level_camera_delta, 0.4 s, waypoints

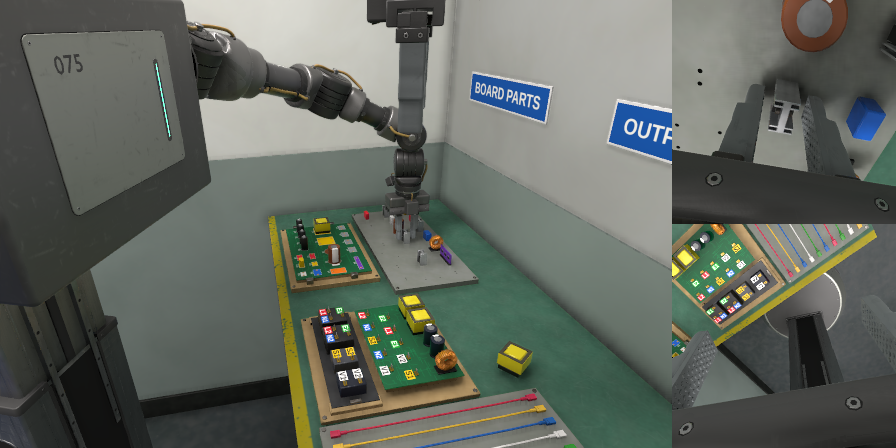R 75 76 440, 0 100 0, -20 0 -98, 110. L 179 536 1086, 0 100 0, 98 0 19, 30. Base. Camera 564, -1 42 91, 100 3 0

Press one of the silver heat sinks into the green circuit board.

R500500500 L500500500500500500470 B500500500
